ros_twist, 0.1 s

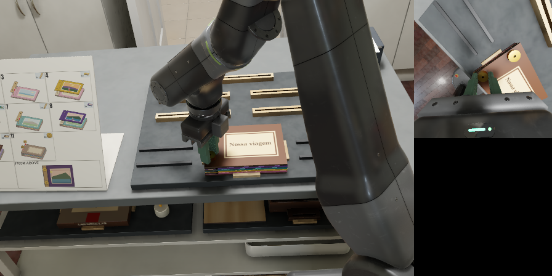R 424 256 950, 0 0 -100, 83 -56 0, 24. Base. Camera -198 222 1586, 72 4 -69, -2 -100 -8

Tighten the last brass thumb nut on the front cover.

twist: {linear: {x: 0.000, y: 0.000, z: 0.000}, angular: {x: 0.00, y: 0.00, z: 0.00}}
gripper: {position: 0.039}
cmd_vel: {linear: {x: 0.000, y: 0.000}, angular: {z: 0.00}}
